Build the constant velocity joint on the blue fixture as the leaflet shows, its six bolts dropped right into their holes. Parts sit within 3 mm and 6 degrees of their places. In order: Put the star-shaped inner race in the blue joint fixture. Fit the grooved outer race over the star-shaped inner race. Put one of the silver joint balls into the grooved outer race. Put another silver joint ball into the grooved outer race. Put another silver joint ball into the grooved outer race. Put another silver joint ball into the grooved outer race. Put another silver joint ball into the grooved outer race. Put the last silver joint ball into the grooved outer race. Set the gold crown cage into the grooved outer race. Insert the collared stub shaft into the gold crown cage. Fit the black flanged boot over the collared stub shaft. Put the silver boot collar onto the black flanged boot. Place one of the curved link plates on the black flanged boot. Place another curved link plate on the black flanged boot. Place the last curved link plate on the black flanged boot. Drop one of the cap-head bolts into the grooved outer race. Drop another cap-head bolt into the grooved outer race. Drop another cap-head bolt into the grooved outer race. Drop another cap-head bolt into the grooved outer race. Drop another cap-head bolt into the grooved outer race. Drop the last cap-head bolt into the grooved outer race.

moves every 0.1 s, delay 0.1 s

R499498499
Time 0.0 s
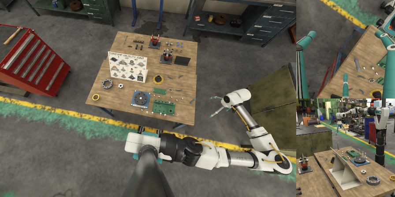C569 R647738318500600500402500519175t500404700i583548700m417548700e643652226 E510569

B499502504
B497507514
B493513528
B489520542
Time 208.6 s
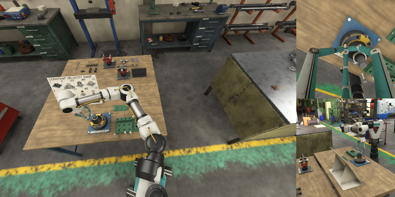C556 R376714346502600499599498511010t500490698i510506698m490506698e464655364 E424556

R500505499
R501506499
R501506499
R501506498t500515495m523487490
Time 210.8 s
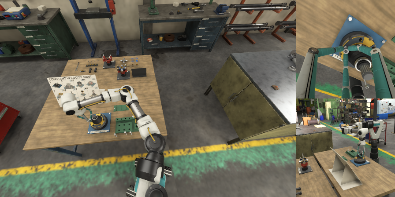C556 R376723346503600498599497511014t500488698i512507699m488507699e464658364 E424556

Rt500497500i502501499m498501499
Rt500494501i504502500m496502500
Ri504502501m496502501
Rt500496501
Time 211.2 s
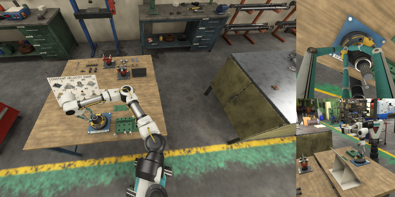C556 R376723346503600498599497511022t500483699i515509699m485509699e464658364 E424556

Ri502501501m498501501
hold
Rm499500500
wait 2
R501488499e499493500
R501476499500501500500
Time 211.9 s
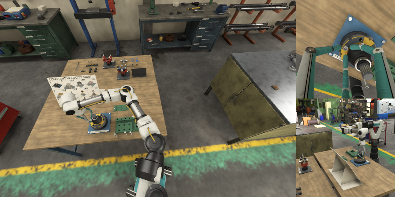C556 R376723346503600498599497511027t500480699i517510700m482510699e464658364 E424556

R502465500501508500500
R504462501501516500500
R504471500501515500500e502479500
Re503476500
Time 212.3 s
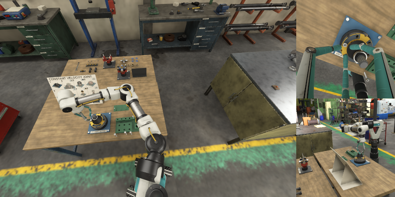C556 R377712347503600499600497499027t500480699i517510700m482510699e465652364 E424556

Re503471499
R501497499e502470498
Re501469496
Re501471495
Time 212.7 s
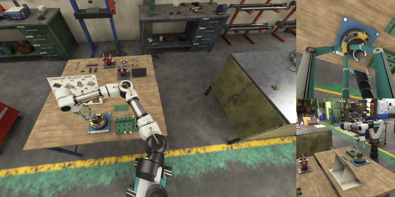C556 R377710347503600499600497496027t500480699i517510700m482510699e466643364 E424556

Re501468494
R501496499500502500500t500497500i502501500m498501500e502466493
R504489501500512500500e504473495
R507480503501523500500
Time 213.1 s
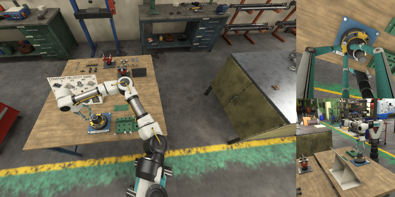C556 R377710347503600499600497492031t500478699i519511700m481511699e466633362 E424556

R511474505501531500500
R515473507501534500500
R519477510501535500500e518492506
R523481512502535500500e522494508
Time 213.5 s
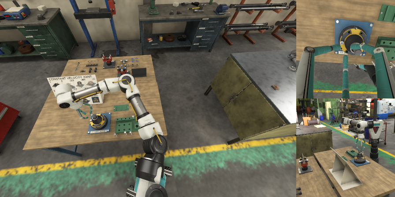C556 R381702349502600499591497458032t500477699i519511700m480511700e471629363 E424556

R526488513502536500500e523496509
R527493514501536500500
R528499514501536500500
R529502513501536500500
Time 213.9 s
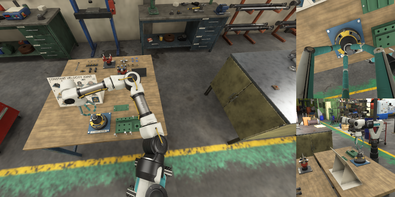C556 R389699354502600499567498426032t500477699i519511700m480511700e479628367 E424556

R530503511501536499500
R530503510501536499500e529507510
R531503508501535499500e528507509
R531504506501535500500e529509509
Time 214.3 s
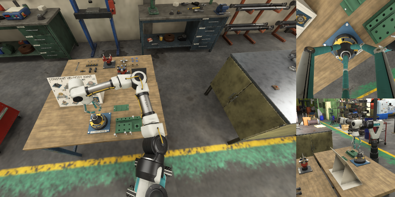C557 R398701358502600500533499406032t500477699i519511700m480511700e489630370 E424556

R532504505501535500500e530512509
R532504504501536500500e529512508
R532504503501536500500
R532504501501536500500
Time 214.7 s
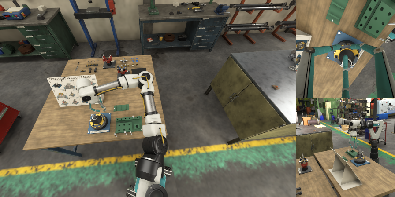C557 R408703360502600500494500400032t500477699i519511700m480511700e499634372 E424556

R532504500501536500500
R532504499501536499500
R532504499500536500500
R532503498500536500500
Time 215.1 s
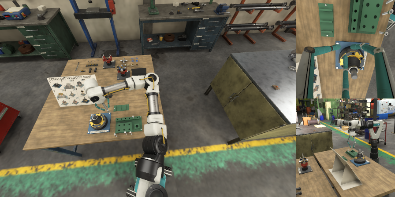C557 R418704360502600500455501411032t500477699i519511700m480511700e508640374 E424556

R533504497500536500500
R533504496501536499500
R532504496501536499500
R532504496501536500500
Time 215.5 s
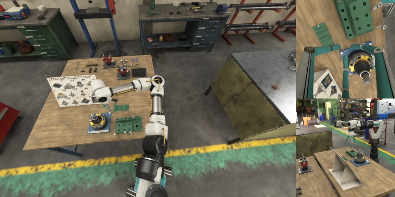C557 R429706359502600500424501435032t500477699i519511700m480511700e517647375 E424556

R532503496501535500500
R532503496500535500500
R532503496500536500500
R532504497500536500500
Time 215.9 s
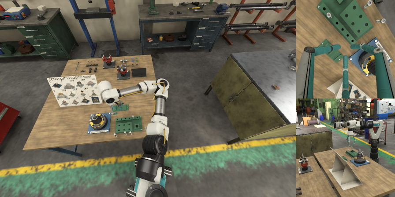C557 R439707358501600500405501470032t500477699i519511700m480511700e526655374 E424556

R532504496500536500500e529530493
R533505496500536500500
R532505496500536500500
R532507496500536499500
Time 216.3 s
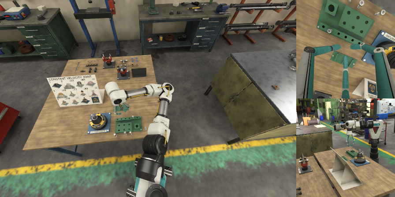C557 R449709357501600500400501510032t500477699i519511700m480511700e535664372 E424556

R531508497501536499500
R530510497501536499500
R529513497500536500500e527529485
R527516496500535500500e527529484
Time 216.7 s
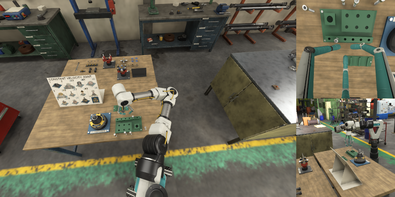C557 R458713357501600500412501548032t500477699i519511700m480511700e543672368 E424556

R524519496500534500500e526526484
R519521497500532500500e527512485
R513519498500524500500e527493489
R508515500500515500500e523476493
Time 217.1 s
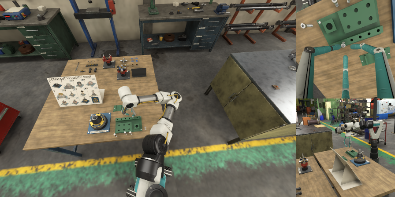C557 R464720356501600499434501576032t500477699i519511700m480511700e551677364 E424556

R504512500e518464497
R502511500500504500500e516459498
R501510499
R501507499
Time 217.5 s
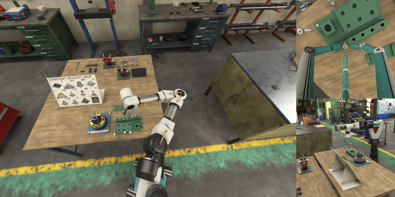C557 R466724357501600499440501580032t500477699i519511700m480511700e555665363 E424556

Re505476499
hold
Re503482500
Re502484499
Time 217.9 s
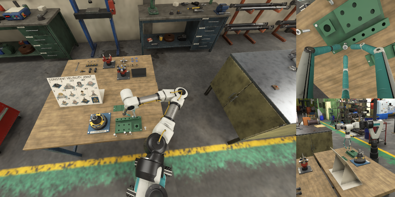C557 R465725357501600499440501580032t500477699i519511700m480511700e556663363 E424556

Re502485500
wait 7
R501498500 B500502500
R502498502 B501503500
R502498502 B501504500
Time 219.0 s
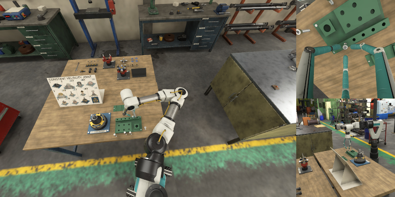C557 R465725357501600499440501580032t500477699i519511700m480511700e556663362 E424556

R502498503 B501505500
R503499505 B501506500
R504499506 B501506500
R505499507 B502507500
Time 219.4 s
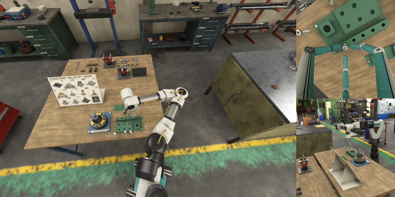C557 R466725358501600499440501580032t500477699i519511700m480511700e557663361 E424556

R506499508 B502508500
R506498509 B502509500
R506498510 B502509500
R506498511 B502510500
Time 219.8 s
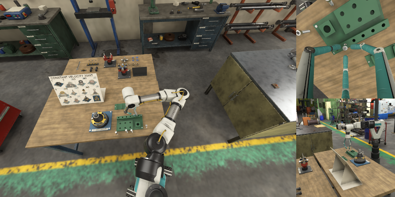C557 R468725361501600499440501580032t500477699i519511700m480511700e558663360 E424556

R507499512 B502511500
R508499513 B503512500
R508499514e507503496 B503513501
R508499515e506504496 B503513501
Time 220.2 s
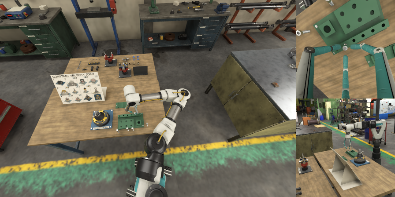C557 R470725366501600499440501580032t500477699i519511700m480511700e560663359 E424556

R508499515e506504496 B503513500
R509498516e506503495 B503514500
R510498517 B503515500
R510498517 B503515500
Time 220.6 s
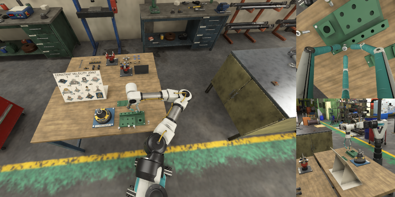C557 R473725371501600499440501580032t500477699i519511700m480511700e562664357 E424556

R510498517 B503515500
R510499518 B503516500
R510499519 B504517500
R510499519 B504517500
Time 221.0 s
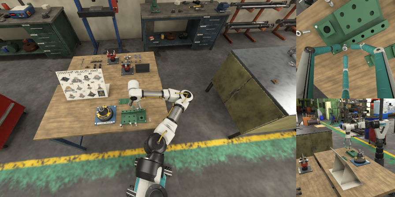C557 R476725377501600499440501580032t500477699i519511700m480511700e564664356 E424556

R510498519e503503498 B503516500
R511498520 B503516501
R512499520 B504517501
R511499520 B504517500
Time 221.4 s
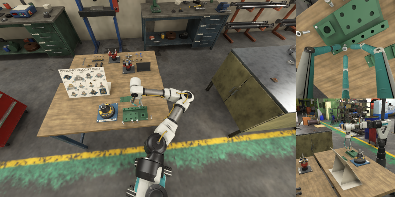C557 R479725384501600499440501580032t500477699i519511700m480511700e565665355 E424556

R510499519 B504517500
R511498520 B503517500
R511499520e500502500 B503517500
R511499520 B504517500
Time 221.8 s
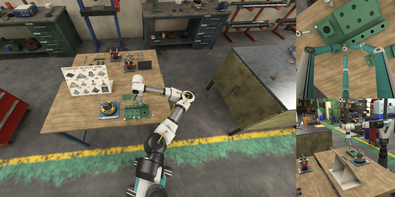C557 R482725391501600499440501580032t500477699i519511700m480511700e566664354 E424556

R511499519 B504517500
R510499519 B503516500
R510498519 B503516501
R511498519 B504516501
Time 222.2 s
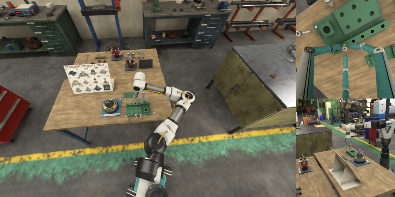C557 R486725397501600499440501580032t500477699i519511700m480511700e566665355 E424556

R509499518 B504515500
R509498517 B503515500
R510499517e496502503 B503514500
R510498517 B503514500
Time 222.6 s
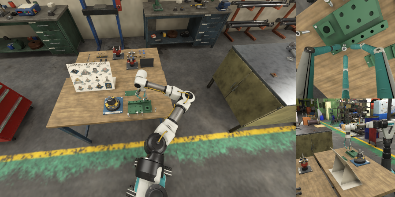C557 R489725403501600499440501580032t500477699i519511700m480511700e566664355 E424556

R508499516 B503513500
R508499515 B502513500
R508498514 B502512500
R508498513 B503512500
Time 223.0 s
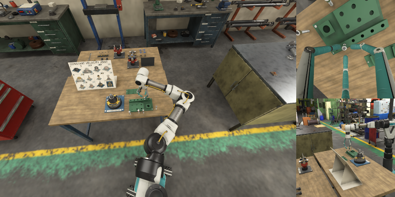C557 R492725409501600499440501580032t500477699i519511700m480511700e565664355 E424556

R507498512 B503511500
R506499511 B502510500
R506499511 B502509500
R506499510 B502508500
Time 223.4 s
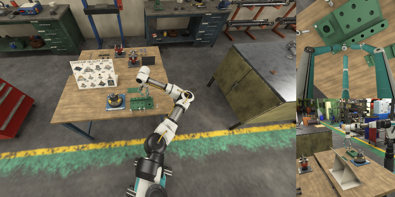C557 R494725414501600499440501580032t500477699i519511700m480511700e565664356 E424556

R505499509 B502507500
R505498507 B501507500
R505498507 B501506500
R504498505 B501505501
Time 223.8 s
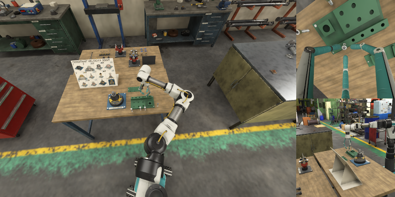C557 R496725417501600499440501580032t500477699i519511700m480511700e565663356 E424556

R503499504e496503503 B501504500
R502499503 B501504500
R502499502
R501498501
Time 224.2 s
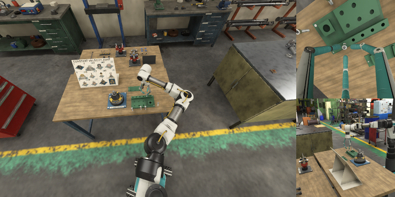C557 R496725418501600499440501580032t500477699i519511700m480511700e564664357 E424556

hold
R501499500
hold
hold
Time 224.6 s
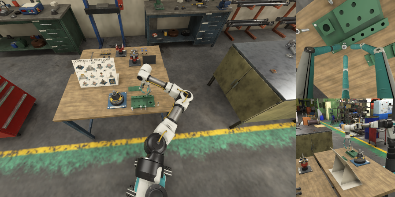C557 R497725419501600499440501580032t500477699i519511700m480511700e564664357 E424556

R502504495
R504510493501500501500
R504515493
R503516495
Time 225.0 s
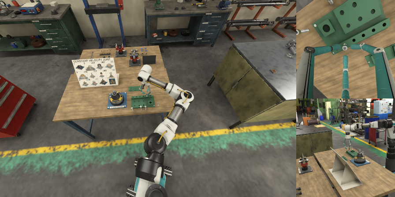C557 R497728418500600500440500580032t500477699i519511700m480511700e566664356 E424556

R501512497
hold
hold
Rt500503500i497498500m503499500
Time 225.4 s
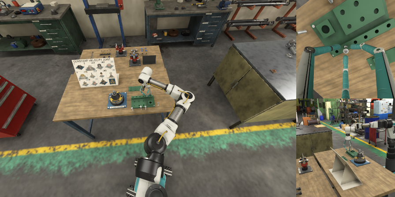C557 R497731417500600500440500580032t500477699i519511700m480511700e566665355 E424556

Rt500508500i492495500m507496500
Rt500508500i494497500
Rt500506498i493496497m507496497
Rt500502500i498499500m501499500
